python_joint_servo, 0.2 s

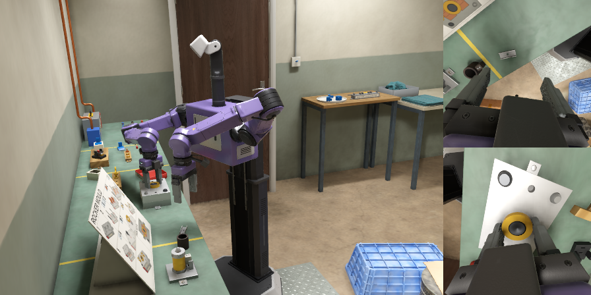R joints 75 30 104 113 -56 -125 29, 422 -46 79, -1 0 -100, 99 10 -1, 52. L joints 152 47 26 116 -37 -79 -7, 462 270 141, 0 0 -100, -93 -37 0, 94. Torso joints 732. Base. Camera 1205 1410 755, -60 -74 -31, -77 64 -4
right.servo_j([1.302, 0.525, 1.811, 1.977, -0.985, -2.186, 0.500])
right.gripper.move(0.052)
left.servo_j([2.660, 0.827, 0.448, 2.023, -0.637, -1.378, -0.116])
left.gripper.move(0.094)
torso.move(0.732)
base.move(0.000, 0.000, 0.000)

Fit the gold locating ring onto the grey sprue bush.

right.servo_j([1.292, 0.526, 1.809, 1.976, -0.999, -2.178, 0.493])
right.gripper.move(0.067)
